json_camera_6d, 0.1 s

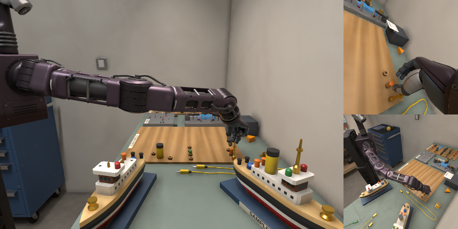R 225 100 740, 3 95 32, 73 -24 64, 19, tips 13 24 105, 20 56 106, 5 55 105, -8 34 55, -18 33 49. Base. Camera 357, -1 -97 -26
{"arm": {"position": [0.225, 0.100, 0.740], "rotation": [-0.681, -0.213, 0.701, 0.732, -0.237, 0.639], "gripper": 0.019, "thumb": [0.013, 0.024, 0.105], "index": [0.020, 0.056, 0.106], "middle": [0.005, 0.055, 0.105], "ring": [-0.008, 0.034, 0.055], "little": [-0.018, 0.033, 0.049]}, "base": [0.000, 0.000, 0.000]}

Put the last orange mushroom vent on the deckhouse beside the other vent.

{"arm": {"position": [0.226, 0.110, 0.746], "rotation": [-0.681, -0.211, 0.701, 0.732, -0.239, 0.638], "gripper": 0.019, "thumb": [0.013, 0.024, 0.105], "index": [0.020, 0.055, 0.106], "middle": [0.005, 0.056, 0.105], "ring": [-0.008, 0.034, 0.055], "little": [-0.018, 0.033, 0.049]}, "base": [0.000, 0.000, 0.000]}
